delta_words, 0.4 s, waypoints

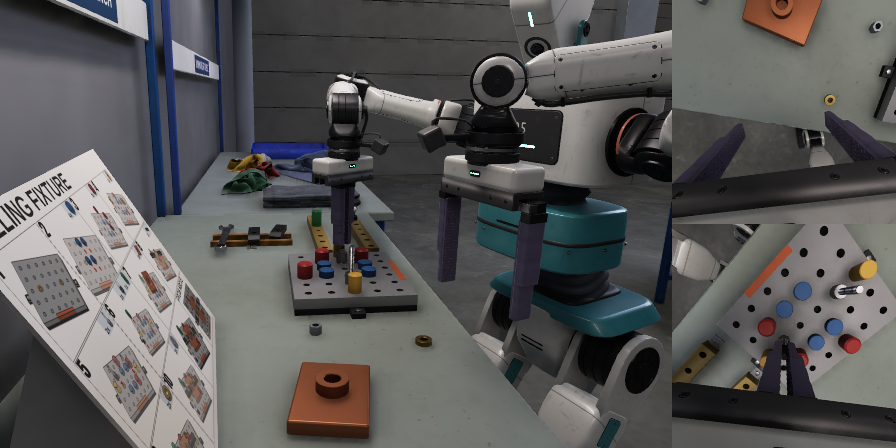R 17 290 1026, 0 100 0, -71 0 -70, 9. L 190 244 631, 0 100 0, -43 0 90, 128. Base. Camera 372, 0 25 97, 100 -2 0

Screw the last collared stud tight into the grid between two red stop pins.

R right 0 cw 29 open 10 L right 0 B500500500
